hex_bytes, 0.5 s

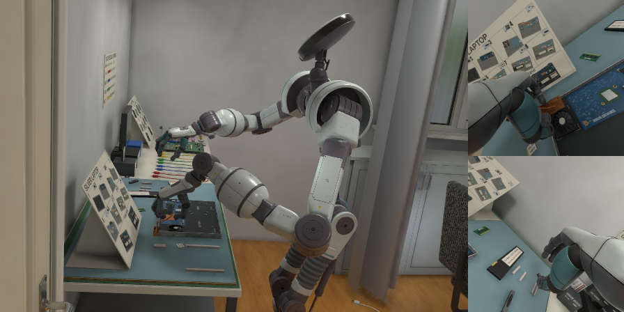R -249 573 2098, -41 91 -1, -85 -38 -35, 46, tips 21 25 153, 34 91 155, 9 92 155. L -165 684 1606, 1 100 -2, 99 0 12, 13, tips 24 -34 133, 26 -81 135, 9 -55 88. Base. Camera 751, 3 25 97, 99 -11 0

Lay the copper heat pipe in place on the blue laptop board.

8008008008008008009C3800800800800800800800800800CA39058247C27BB7E2FFF800800800800800800800800800800800800
